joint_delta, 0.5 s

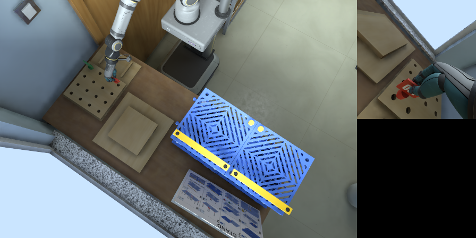R joints 35 40 23 94 -4 13 -20, 587 -115 127, 0 0 -100, 100 2 0, 0, tips 11 34 104, 18 44 105, 6 47 106. Torso joints 572. Base. Camera 788 444 1264, -18 -13 -98, -56 83 -1

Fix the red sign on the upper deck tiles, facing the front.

R397292473610505558632500t508535478i497476486m498486492
